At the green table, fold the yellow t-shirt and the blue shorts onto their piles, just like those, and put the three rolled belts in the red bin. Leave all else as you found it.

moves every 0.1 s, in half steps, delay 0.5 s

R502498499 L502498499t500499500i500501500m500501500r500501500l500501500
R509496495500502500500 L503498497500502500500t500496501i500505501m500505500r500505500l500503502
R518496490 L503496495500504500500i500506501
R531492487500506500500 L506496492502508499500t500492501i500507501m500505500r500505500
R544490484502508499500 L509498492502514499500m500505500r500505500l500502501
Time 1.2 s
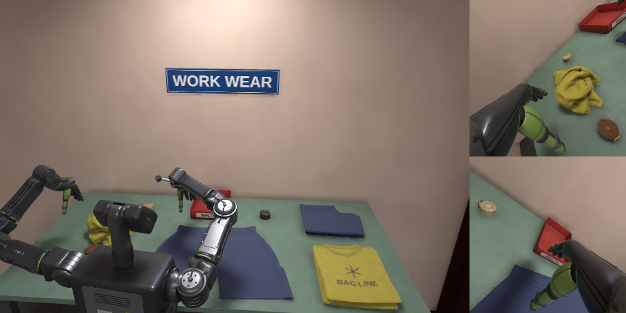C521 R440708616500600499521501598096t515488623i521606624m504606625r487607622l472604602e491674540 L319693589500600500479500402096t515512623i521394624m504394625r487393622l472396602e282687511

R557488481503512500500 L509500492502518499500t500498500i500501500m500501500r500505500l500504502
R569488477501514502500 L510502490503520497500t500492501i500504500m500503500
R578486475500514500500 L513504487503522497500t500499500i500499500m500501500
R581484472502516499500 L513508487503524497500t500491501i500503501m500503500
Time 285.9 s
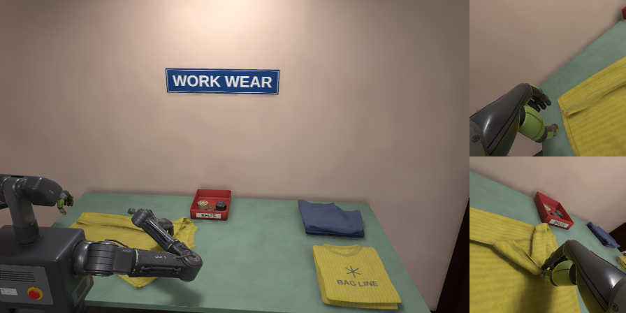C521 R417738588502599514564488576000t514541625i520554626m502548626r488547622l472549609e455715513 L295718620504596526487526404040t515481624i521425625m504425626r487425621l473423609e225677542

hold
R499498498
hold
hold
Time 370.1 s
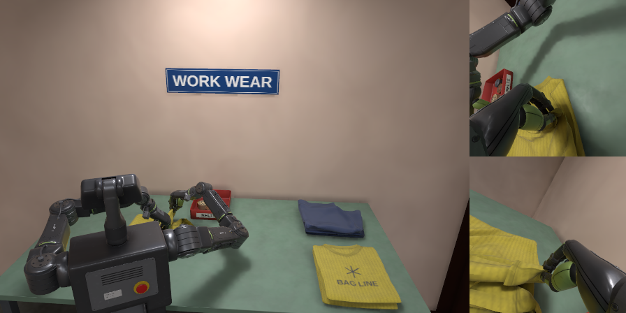C521 R423727630461592506419462545000t515537624i521550625m506549625r487547622l472549609e501714558 L418727575477597504406479472000t515459625i522443625m504445625r487449621l472447610e336675540

R505504496 L505506496
L500500497501500502500
hold
hold
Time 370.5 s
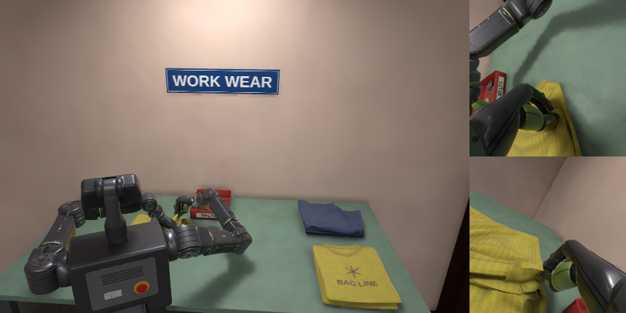C521 R428733629456589507421457544000t515537624i521550625m506549625r487547622l472549609e504718554 L423735574475597504407477473000t515459625i522443625m504445625r487449621l472447610e341678541

hold
R499498498501500502500
hold
L497498497
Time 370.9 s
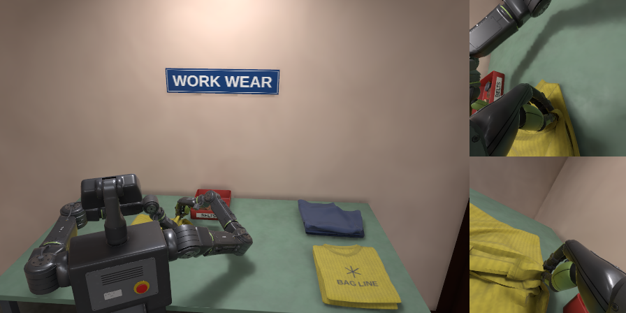C521 R429734629456589507420457543000t515537624i521550625m506549625r487547622l472549609e504718554 L424736574474597504407476473000t515459625i522443625m504445625r487449621l472447610e342679541

hold
hold
hold
hold
hold
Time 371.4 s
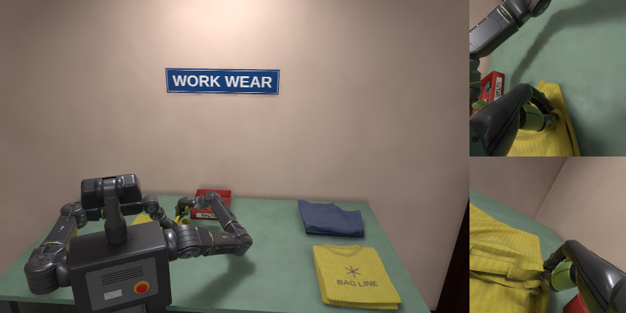C521 R429734629455589507421457543000t515537624i521550625m506549625r487547622l472549609e504718553 L424736574474597504407476473000t515459625i522443625m504445625r487449621l472447610e342679541

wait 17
Rt504528488i498483492m499493496r500501500l500501500 Lt503472486i498514495m500507497r500499500l500499500
Rt502513494i499498498m499505499r499511501l496510502 Lt501488494i499502498m500497499r500490501l498490501
Rt501490500i500518501m498524502r499522501l498524502 Lt500513499i500487500m500485500r500483501l499479501
Rt501478501i500527500m499526501r499531501l501527500 Lt500525500i501480500m500481500r500480500l500476500
Rt501474502i500526499m499520500r501521499l503520498 Lt500530501i500479501m500484500r501487499
Rt500484501i500515499m500511499 Lt500518501i500488501m500489501r501490499l502491499
Rt500495500r501503499l501505499 Lt500506500i500496500m500494500r500492500l501496499
Ri500500501 Li500501500
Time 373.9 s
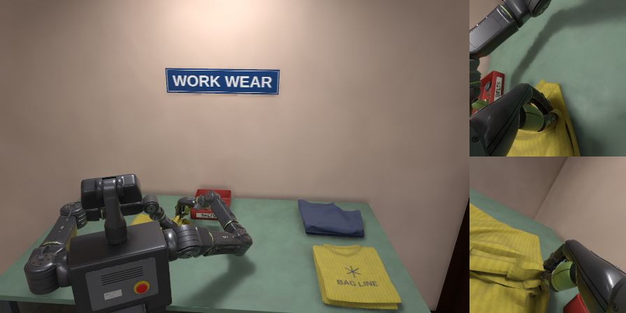C521 R429734629455589507421457543002t514538623i521554626m505556625r487557623l469559611e504718553 L424736574474597504407476473003t515458623i521440624m504440625r487440622l471438611e342679541

Ri500499500 Li500501500m500499500
Ri500499500
hold
hold
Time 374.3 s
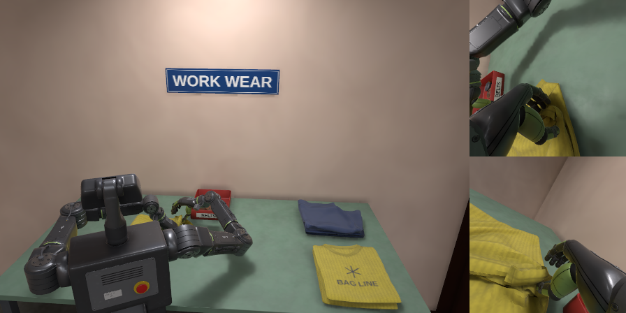C521 R429734629455589507421457543049t515515625i521579625m504578626r487578622l473579609e504718553 L424736574474597504407476473049t515486624i521421626m504422625r488424621l473420610e342679541

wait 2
R499496496 L499496496
hold
R503494497 L502494496
R510492497499500496500 L507492496499500496500
R515488496499500493500 L515490496499500493500
R513486494498502491500 L516488494499500493500
R511484494498502491500 L515484496499498493500
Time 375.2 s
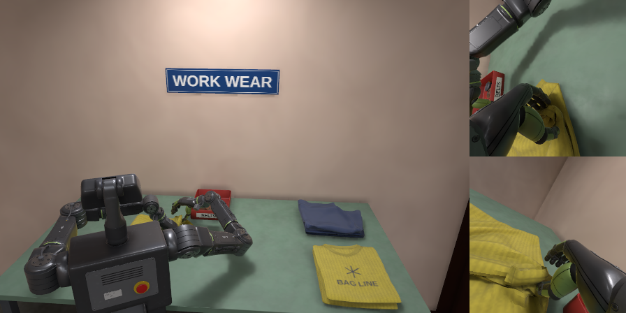C521 R429734629455589507421457543048t515515625i521578625m504578626r487579622l473581609e504718553 L424735574474597504407476473048t515485624i521422625m504421625r487421622l473419609e342678541

R506480495500500490500 L507482496501494492500
R500474497498498488500 L502478496502488493500
R497470497498500488500 L497472497502484493500
R497466497499500486500 L499470498502482493500
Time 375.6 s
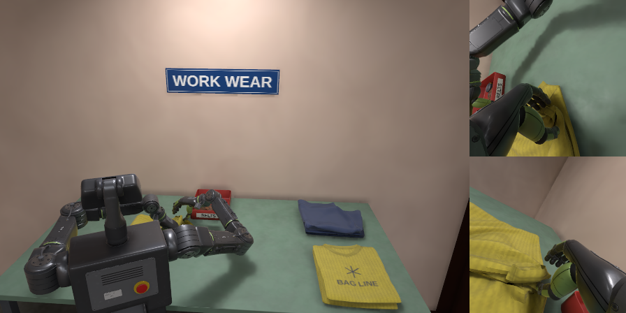C521 R432733629458590507419459543048t515515625i521578625m504578626r487579622l473581609e506716553 L426734574477597503406479473048t515485624i521422625m504421625r487421622l473419609e343679541

R497466497497500484500 L500470497501482492500
R499468498497500484500 L500472497502480490500
R496478498499500486500 L497478497504478492500e489480496
R496486498499500486500 L496484498502476493500
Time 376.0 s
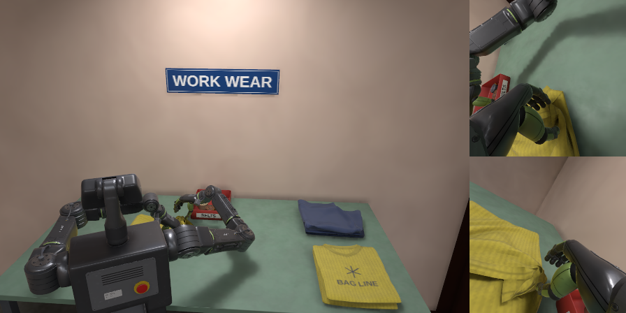C521 R433729629465594505417466544048t515515625i521578625m504578626r487579622l473581609e506712556 L428730573482598503407484467048t515485624i521422625m504421625r487421622l473419609e341677541

R494492499500498490500 L494490499502476496500
R493494501499498493500 L491492502502474496500
R491496502501498494500 L487494503502474496500
R490494503501498494500 L483494504502474499500
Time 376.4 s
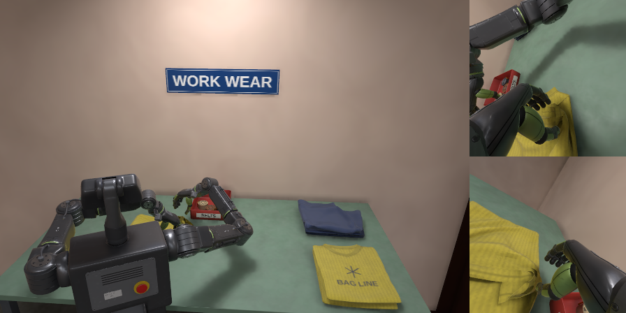C521 R433723629476597503413477544048t515515625i521578625m504578626r487579622l473581609e504708560 L428725574488599501412490453048t515485624i521422625m504421625r487421622l473419609e339674541

R485494504501498494500 L480494504502476499500
R484496506499498496500 L478494508502476496500
R484498506499498496500 L475496508502476496500
R482496507501498494500 L472496510502474499500
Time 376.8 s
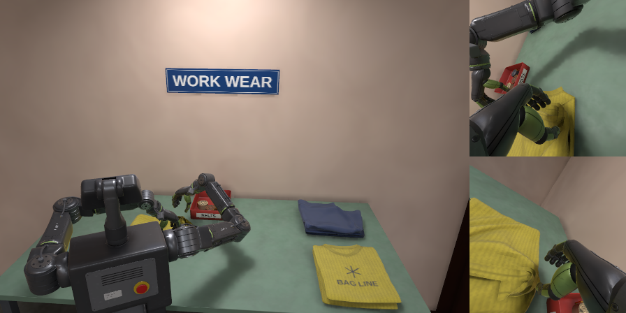C521 R432722629483598502412484544048t515515625i521578625m504578626r487579622l473581609e501706563 L427723574492600501422494438048t515485624i521422625m504421625r487421622l473419609e337672540

R481496508499500493500 L469494510502474499500
R479496509499500493500 L471494509500476497500
R478494508501498494500 L468496511502476496500
R479496509501498494500 L468496511503476497500
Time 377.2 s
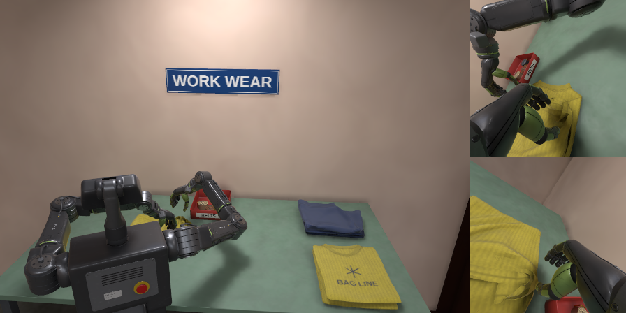C521 R430721631486599502410487542048t515515625i521578625m504578626r487579622l473581609e497706566 L423722576494600500435496424048t515485624i521422625m504421625r487421622l473419609e334671539

R479496509501498494500 L468496511502476499500
R479498509501498494500 L466496512500474497500
R479498509501498494500 L466496512500474497500
R479496509499498496500 L468498511502476499500e492492496
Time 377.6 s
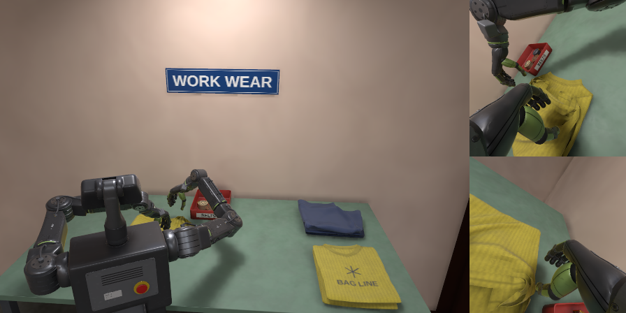C521 R426721633491600501410492542048t515515625i521578625m504578626r487579622l473581609e492705570 L417721578496600499450497414048t515485624i521422625m504421625r487421622l473419609e331670538

R482496510499498496500 L469496513502476499500
R482496510501498494500 L470496511503476497500
R484498508501498494500 L473498512502474496500
R485496507 L475498510500474497500
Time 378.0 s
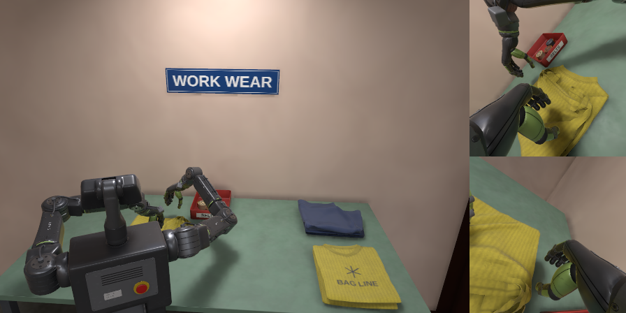C521 R422721635495600500409495540048t515515625i521578625m504578626r487579622l473581609e486703573 L410721582498600499467498406048t515485624i521422625m504421625r487421622l473419609e328670537

R485498507500500497500 L475496510502476499500
R486498509502498499500 L476498509501476502500
R488498507 L476500509501474502500
R488500507 L478500511500474500500
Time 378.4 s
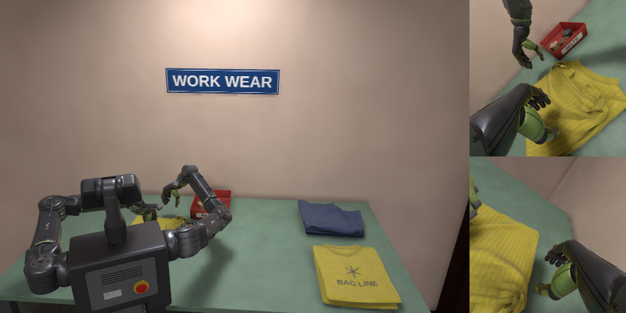C521 R418721638499600500408499539048t515515625i521578625m504578626r487579622l473581609e481701576 L403721585500600500485500401048t515485624i521422625m504421625r487421622l473419609e326669536

R488502507500498500500 L478500511500476500500
R486502509 L478502511500476500500
R486504509 L478504511500474500500e510496502
R489504509500498500500 L478504511500474500500
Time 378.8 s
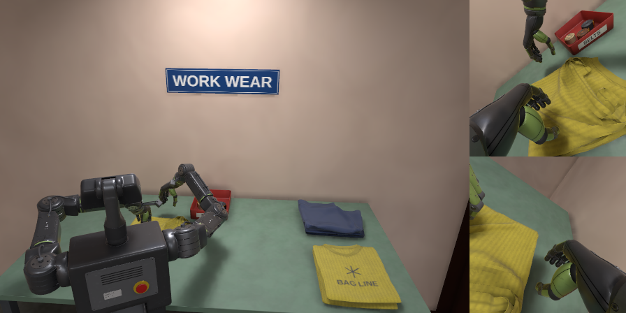C521 R415721640500600500407500538048t515515625i521578625m504578626r487579622l473581609e477700577 L398721588500600500504500400048t515485624i521422625m504421625r487421622l473419609e326669536

R489504509 L479504512501476502500
R488504507 L479506512501476502500
R489506509 L478506511500474500500
R489506509502498499500 L479506512502474499500
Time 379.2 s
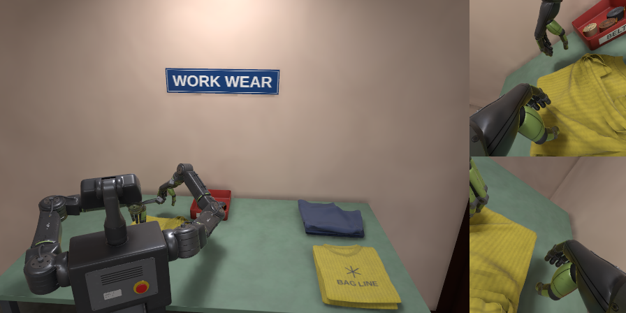C521 R413722642500600500407500537048t515515625i521578625m504578626r487579622l473581609e474700578 L394722590500600500520499402048t515485624i521422625m504421625r487421622l473419609e327669537

R489506509 L479506512502476499500
R491504508500498500500 L480506511500478500500
R491504508 L482504510500480500500
R491504505 L485504507501482502500
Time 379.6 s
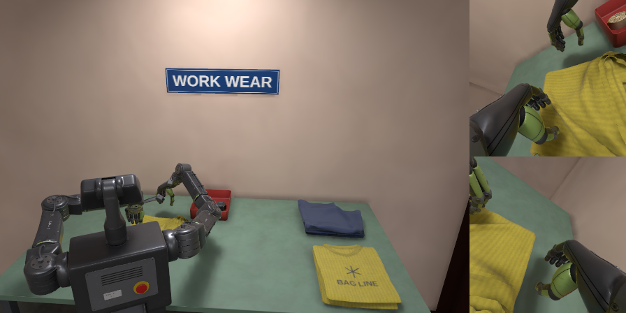C521 R411724645500600499407500536048t515515625i521578625m504578626r487579622l473581609e470699579 L389724594500600499540500408048t515485624i521422625m504421625r487421622l473419609e329669538

R494504505 L487504506501484502500
R495502504 L488504507500486500500
R494502502501498502500 L489502506500488500500
R494502502 L490502503500490500500
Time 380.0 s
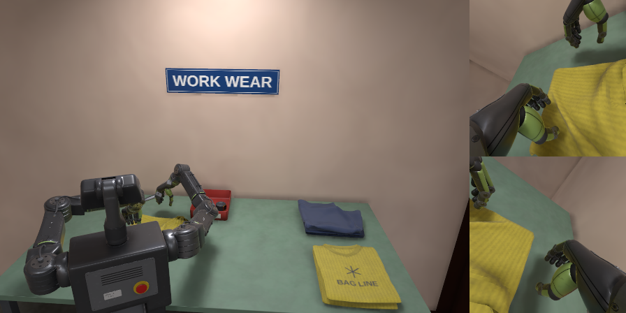C521 R409726648500600499406501534048t515515625i521578625m504578626r487579622l473581609e466698580 L385726597501600499556499417048t515485624i521422625m504421625r487421622l473419609e331671538

R496500501 L493502501500492500500
R497498500 L496500501
hold
hold
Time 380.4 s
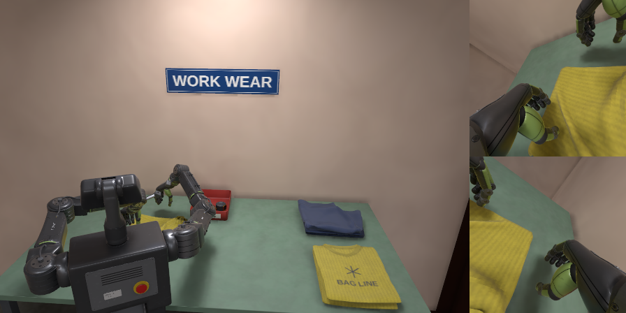C521 R408727649500600499406501534048t515515625i521578625m504578626r487579622l473581609e464698580 L382727599500600499565499424048t515485624i521422625m504421625r487421622l473419609e333672539

hold
B498497507
B494490521
B489481538
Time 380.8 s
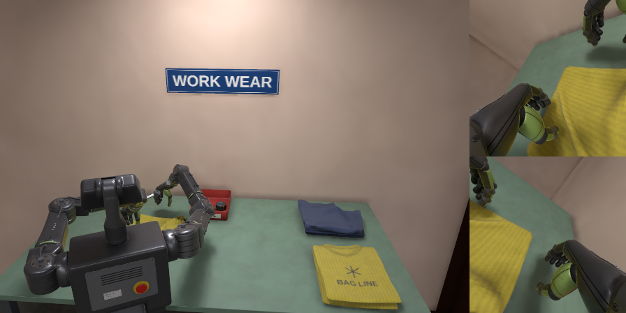C521 R407728650500600500406500534048t515515625i521578625m504578626r487579622l473581609e463697580 L381728600500600499569499427048t515485624i521422625m504421625r487421622l473419609e334672539

B485474553
B482470562
B481468566
B482468565
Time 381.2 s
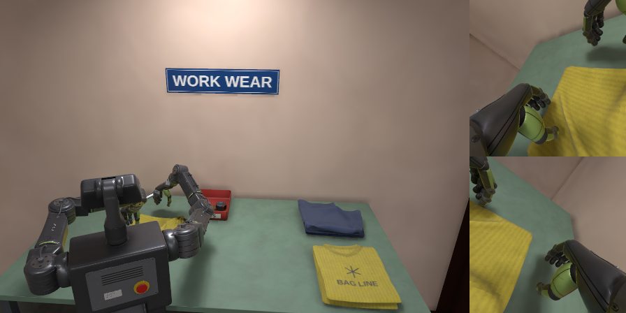C521 R404728650500600500405500531048t515515625i521578625m504578626r487579622l473581609e462698581 L379728599500600499570499429048t515485624i521422625m504421625r487421622l473419609e334672537

B484472559
B487478547
B491485532
R496496495502500499500 L496498495 B496493514
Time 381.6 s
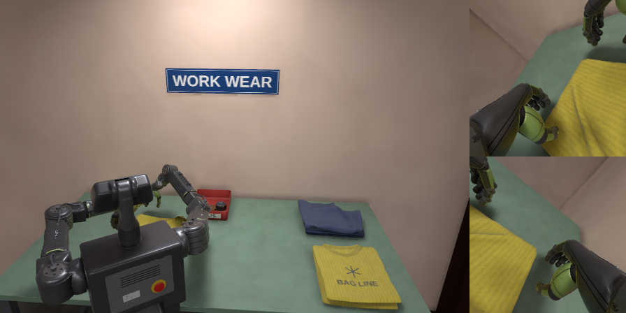C521 R388728644500600500401500514048t515515625i521578625m504578626r487579622l473581609e457698588 L373728590500600499582500442048t515485624i521422625m504421625r487421622l473419609e338672521

hold
hold
hold
hold
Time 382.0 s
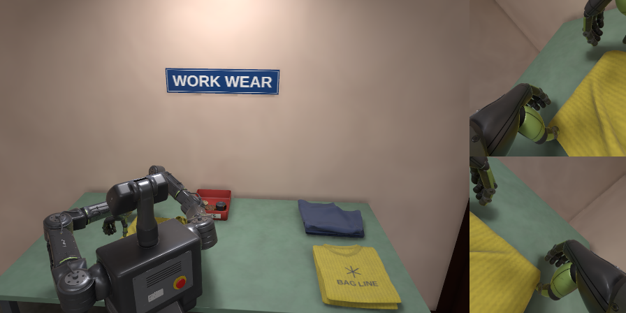C521 R375728638500600499400500500048t515515625i521578625m504578626r487579622l473581609e451697592 L368728582500600499589500455048t515485624i521422625m504421625r487421622l473419609e343673509

hold
hold
R500498497
hold
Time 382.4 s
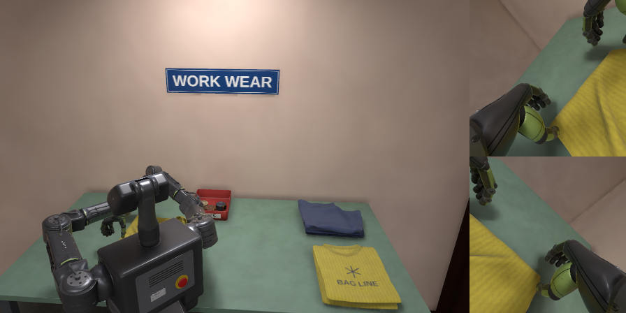C521 R374728638501600500400501499048t515515625i521578625m504578626r487579622l473581609e451697592 L367728582501600499589499455048t515485624i521422625m504421625r487421622l473419609e343673509

hold
R502510496 L500510497
R505522493 L502524499
R506532492500502500500 L502534499e501536504
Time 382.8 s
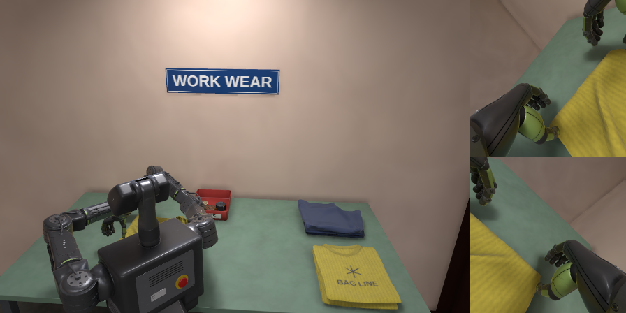C521 R374728638500600500400500499048t515515625i521578625m504578626r487579622l473581609e451697592 L368728582500600499589499455048t515485624i521422625m504421625r487421622l473419609e344672509

R505536491 L502538499e500546503
R505540491 L502540499
R505540491 L502540499503500500500
R504534492501502502500 L502534499e503536500
